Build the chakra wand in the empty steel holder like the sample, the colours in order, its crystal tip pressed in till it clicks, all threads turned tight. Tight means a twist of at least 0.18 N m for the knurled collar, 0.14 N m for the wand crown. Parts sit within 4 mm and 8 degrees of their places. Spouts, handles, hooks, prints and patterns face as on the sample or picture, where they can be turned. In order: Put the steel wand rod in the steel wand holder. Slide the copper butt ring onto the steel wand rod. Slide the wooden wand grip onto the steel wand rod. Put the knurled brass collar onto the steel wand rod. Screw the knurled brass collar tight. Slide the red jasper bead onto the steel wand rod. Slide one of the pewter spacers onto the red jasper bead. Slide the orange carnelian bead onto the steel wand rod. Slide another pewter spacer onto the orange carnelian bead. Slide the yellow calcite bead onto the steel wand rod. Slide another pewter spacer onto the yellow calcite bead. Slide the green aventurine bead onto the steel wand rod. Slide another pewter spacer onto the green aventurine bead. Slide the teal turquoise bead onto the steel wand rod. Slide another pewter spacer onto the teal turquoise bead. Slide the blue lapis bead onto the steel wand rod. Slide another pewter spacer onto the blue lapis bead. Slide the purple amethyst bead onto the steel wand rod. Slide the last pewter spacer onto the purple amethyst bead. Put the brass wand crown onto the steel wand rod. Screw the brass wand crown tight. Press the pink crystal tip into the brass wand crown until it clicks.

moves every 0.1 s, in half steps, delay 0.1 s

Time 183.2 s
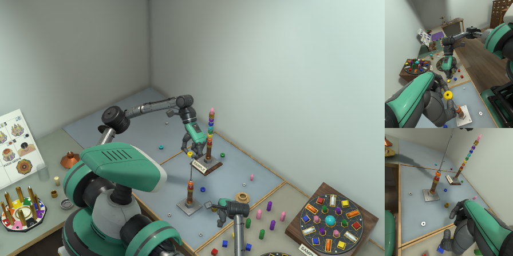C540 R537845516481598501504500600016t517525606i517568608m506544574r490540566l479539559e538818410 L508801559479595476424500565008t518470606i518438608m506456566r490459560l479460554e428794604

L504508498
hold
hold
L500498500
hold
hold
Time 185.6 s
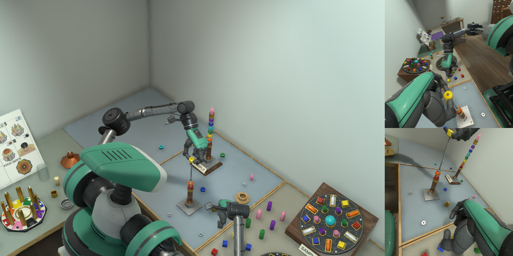C540 R537845515481598501504500600016t517525606i517568608m506544574r490540566l479539559e537817409 L509809559480595476424500565008t518470606i518438608m506456566r490459560l479460554e427799606

R500494500 L499570499e482522510
R500488503500502500500 L499578499
R502480507500504500500 L499576499
R503478514500506500500 L499566499
R507482534500510500500 L500552500501500499500
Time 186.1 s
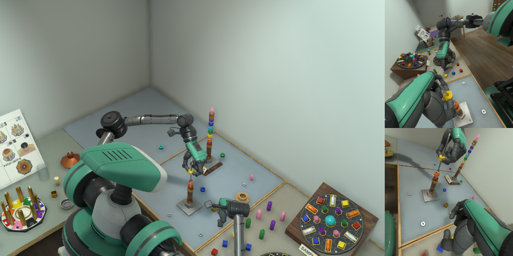C540 R537842516481598501506500600016t517525606i517568608m506544574r490540566l479539559e539819412 L509828559480595476424500565008t518470606i518438608m506456566r490459560l479460554e424806608

R511494555500516500500 L499538501
R515514572500526500500 L500522500
R519532579499532499500 L500510500i500502499r500499499
R519550570500534497500 Lt500499500i500501500r500500499
R516564556501536499500 Lt500501500i500499500r500501500
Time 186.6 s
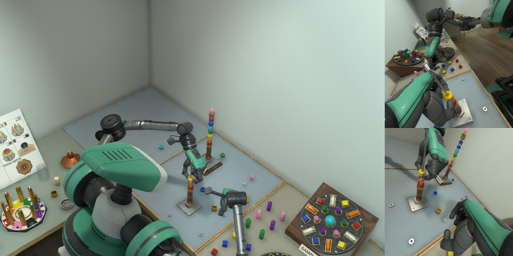C540 R541844531481598504523500597016t517525606i517568608m506544574r490540566l479539559e547829427 L509835559480595476424500565008t518470606i518438608m506456566r490459560l479460554e423809609

R513576545501536499500 Lt500502500i500499500r500501501
R510584539500536500500e501528523 L500498500t500503500i500498499
R508584532500532500500 L503498506t500503501i500498500
R505578524501526499500 L509498514500498500500t499506501i499494500m500500501r500500501l500500501
R503564514500518497500 L515494522500494500500t499504500m500500504r500500502l500501502e501492499
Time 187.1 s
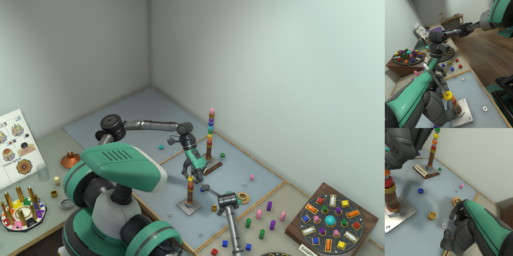C540 R544863543483598509552501586016t517525606i517568608m506544574r490540566l479539559e548838435 L509835559480595476424500565012t518473607i518435608m506456566r490460560l479460554e423809609

R502548507500512497500 L516490532500492500500m500500506r500500504l501502503e501490499
R500530503 L510474545500488500500m500500506r500500504l501502503e492486500
R500518500500504500500 L496460554500482500500t500499499i500501499m500500504r500500504l500500504
L476442554500476500500t500496499i500504499m500500501r500500501l500499502
R499500499 L458434551501472501500t500498500i500501500m500500501r500500502l500499502
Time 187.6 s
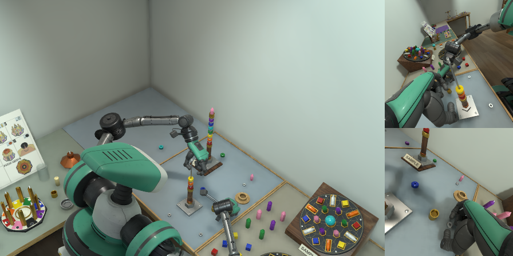C540 R545875546485598511561500580016t517525606i517568608m506544574r490540566l479539559e546842436 L511829570483595474417501556018t517476606i517430608m506457574r490460565l479461558e419806609

L443428543501468501500t500498499i500502499m499500500r499500500l501500500
L435432537501466501500t500501500i500499500m500500501r500500501l500500501
L424440530500466500500e412480497
L417450529500466500500
L413456528501468501500
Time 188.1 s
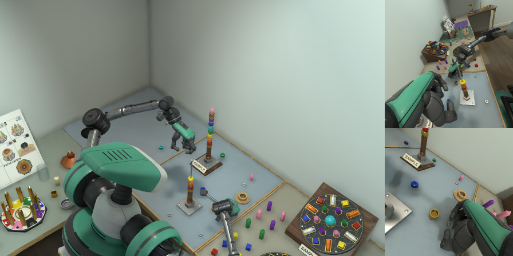C540 R545874545485598511561500580016t517525606i517568608m506544574r490540566l479539559e546842436 L495812580492595470404501529015t517475606i517432607m506457574r490460566l479461560e397801609

L413458528500470503500
L420462526500476503500
L430466522501482501500
L445472517500488500500
L459478514500494500500
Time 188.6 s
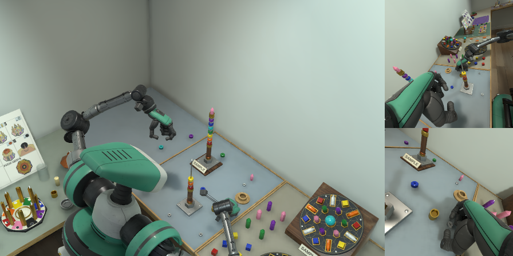C540 R545874545485598511560500580016t517525606i517568608m506544574r490540566l479539559e546842436 L474802587498595470400500506016t517475606i517431607m506457574r490460566l479461560e380803605

L475486509
L486492506
hold
hold
hold
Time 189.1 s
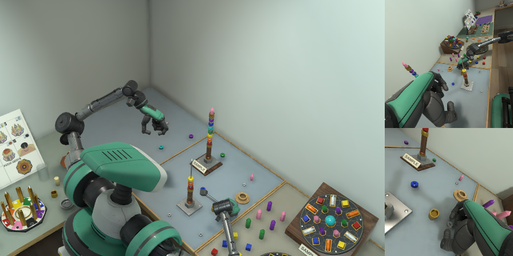C540 R545874545485598511560500580016t517525606i517568608m506544574r490540566l479539559e546842436 L469800589499595469400500504016t517475606i517431607m506457574r490460566l479461560e378803604

R500500500
R503504500
R506508500
R507508501
R507506501t500501500i500499500
R504506501t500503499i500497499m500500499r500500499l500500499
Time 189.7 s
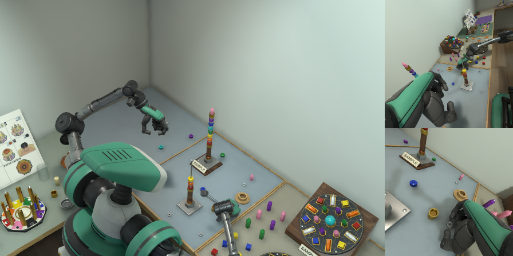C540 R546876546485598511560500580016t517525606i517568608m506544574r490540566l479539559e546842436 L469800589499595469400500505016t517475606i517431607m506457574r490460566l479461560e378803604

R503508500t500502500i500498500m500500501r500500501l500500501
R503510500m500500501r500500501l501500500
R500510500t500502499i500498499m500500498r500500498l501501498
R500510500t500499500i500499500m499500500r501500500l501500500
R500498500t500502499i500497499m500500499r500500499l500500499
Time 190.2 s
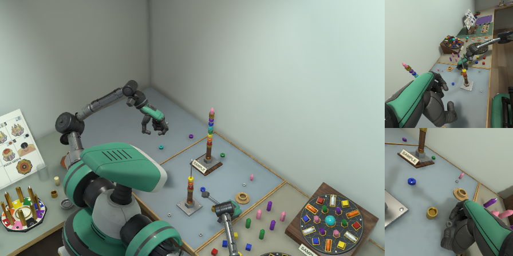C540 R547878546485598511561500580012t517528605i518566607m506544573r490540565l479539558e546843436 L469800588499595469400500505016t517475606i517431607m506457574r490460566l479461560e378803604

R500498500m500500497r500500498l500500498
hold
Rt500502500i500498500m500500497r500500497l500500497
Rt501502500m500500497r500500497l500501498
Rm500500497l500501498
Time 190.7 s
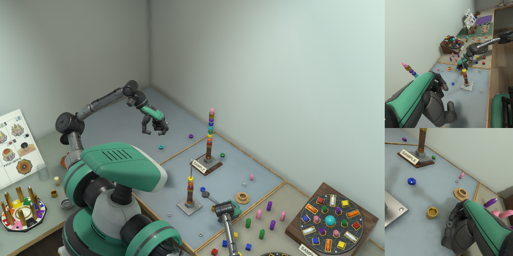C540 R547878546485598511560500580008t517530605i518563607m506543570r490540562l479539556e546843436 L469800589499595469400500505016t517475606i517431607m506457574r490460566l479461560e378803604

Rt500501501i500499501m500500505r500500504l500500504
Rt500504501i500496501
R499500499t500504501r500500505
Ri500495500
Rt500499499i500499499
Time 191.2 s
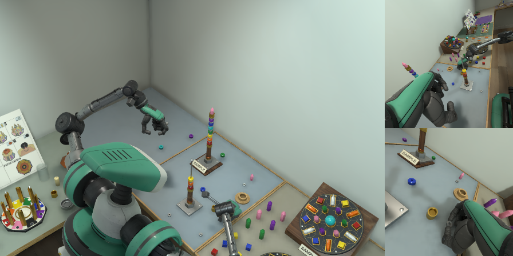C540 R547878546485598511560500580003t518533607i518560608m506543574r490540566l478539559e546843436 L469800589499595469400500505016t517475606i517431607m506457574r490460566l479461560e378803604

Rt500501498i500497498m500500498r500500498l500500498
Rm500500497r500500497
Rt500503499m500500497l501500497
Rm500500497r500500497
Rm500500497r500500497l501501498
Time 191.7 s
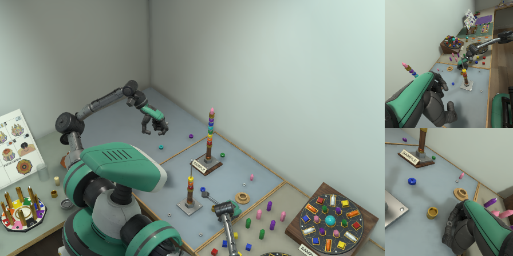C540 R547878546485598511560500580003t518533606i518560607m506543571r490540563l479540557e546843436 L469800589499595469400500505016t517475606i517431607m506457574r490460566l479461560e378803604

Rm500500497r500500497l500500498
Rm500500497r500501498l500501498
hold
R500500500
Rm500501499r499501499
R500496500
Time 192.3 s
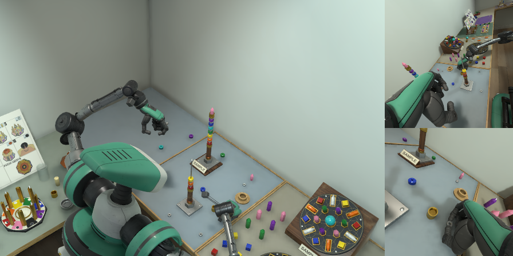C540 R547878546485598511560500580003t518533606i518560607m506543566r490541560l479541554e546843436 L469800589499595469400500505016t517475606i517431607m506457574r490460566l479461560e378803604

R500488500500498500500
R499468501501492501500
R499450501501488501500
R500428503501480501500
R499412504500472500500
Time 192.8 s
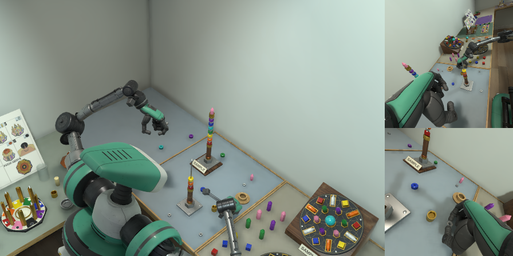C540 R546868546483598511553500585004t518533606i518560608m506544566r490541559l479541554e547840437 L469800589499595469400500505016t517475606i517431607m506457574r490460566l479461560e378803604

R495404506500466500500
R492404509501464501500
R490410507501464501500
R487414507501464501500
R485418508500462503500
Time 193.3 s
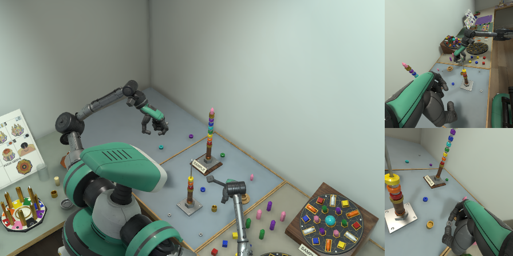C540 R544844548480598505524500597004t518533606i518560608m506544566r490541559l479541554e551834445 L469800589499595469400500505016t517475606i517431607m506457574r490460566l479461560e378803604

R483422509500462503500e511474546
R480426509500464503500
R478426509501464501500
R472428509501464501500
R469428509499464501500
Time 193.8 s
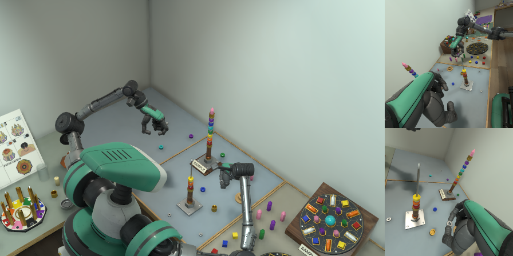C540 R538825550478598499491499600004t518533606i518560608m506544566r490541559l479541554e553828459 L469800589499595469400500505016t517475606i517431607m506457574r490460566l479461560e378803604

R463430510499462501500
R456432511499462501500
R447434513500464503500
R438436513501464501500
R427442516500464500500
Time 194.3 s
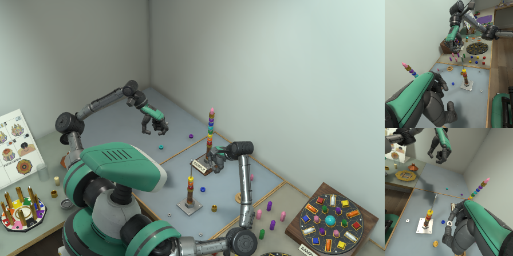C540 R526807552479597491458499591004t518533606i518560608m506544566r490541559l479541554e551819476 L469800589499595469400500505016t517475606i517431607m506457574r490460566l479461560e378803604

R420450518499468501500
R428468518499476501500
R444488516500484500500
R464504512500490500500e493496516
R480510509501494501500
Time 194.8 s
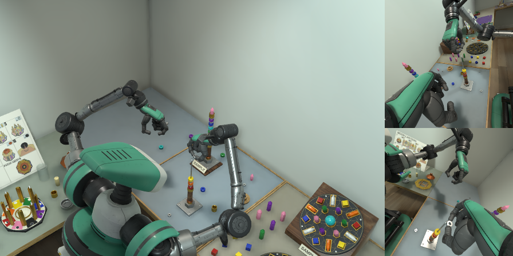C540 R511800556481597486441500581004t518533606i518560608m506544566r490541559l479541554e547813487 L469800589499595469400500505016t517475606i517431607m506457574r490460566l479461560e378803604

R492508506
R497506503
hold
R500500500
hold
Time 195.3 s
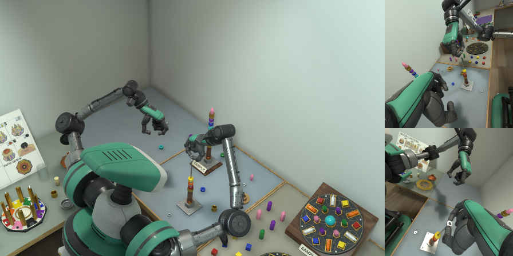C540 R509802558481597486440499580004t518533606i518560608m506544566r490541559l479541554e547814488 L469800589499595469400500505016t517475606i517431607m506457574r490460566l479461560e378803604

hold
R500502500
R499504501500498500500
R499508501
R499510501
R500510500
R500510500
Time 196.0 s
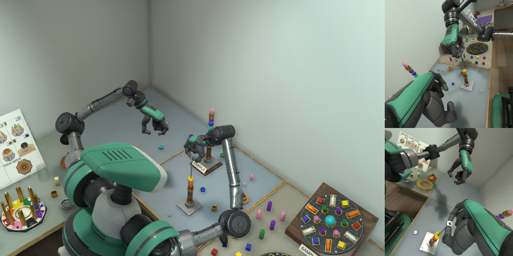C540 R509804558481597486439499579004t518533606i518560608m506544566r490541559l479541554e547815488 L469800589499595469400500505016t517475606i517431607m506457574r490460566l479461560e378803604

R500510500
R500510500
R500508497
hold
hold
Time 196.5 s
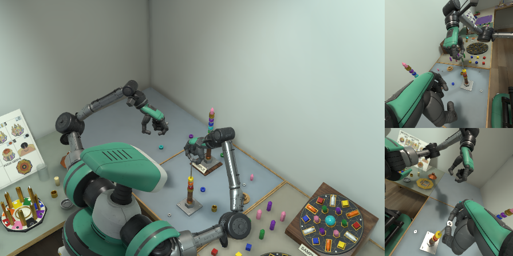C540 R509807558481597486439499579004t518533606i518560608m506544566r490541559l479541554e547817487 L469800589499595469400500505016t517475606i517431607m506457574r490460566l479461560e378803604

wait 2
R500508500499500501500
R500520500497500503500
R500536500495500506500
R500548500495500506500
R500562500496500507500
